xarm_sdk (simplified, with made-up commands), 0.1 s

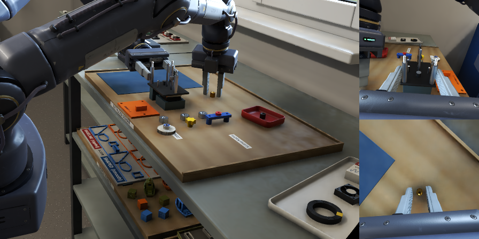R 652 83 33, 15 15 -98, 71 -71 0, 26. L 510 116 80, 0 -99 -13, -100 1 0, 65. Camera 37 -844 405, 45 80 -39, 88 -46 8
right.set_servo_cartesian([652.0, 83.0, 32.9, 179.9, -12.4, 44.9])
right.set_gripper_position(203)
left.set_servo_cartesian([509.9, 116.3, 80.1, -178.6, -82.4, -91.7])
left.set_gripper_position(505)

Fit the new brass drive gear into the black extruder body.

right.set_servo_cartesian([651.8, 82.7, 32.7, 179.9, -12.3, 44.9])
right.set_gripper_position(2)
left.set_servo_cartesian([510.0, 116.5, 78.5, -178.6, -82.1, -91.6])
left.set_gripper_position(428)
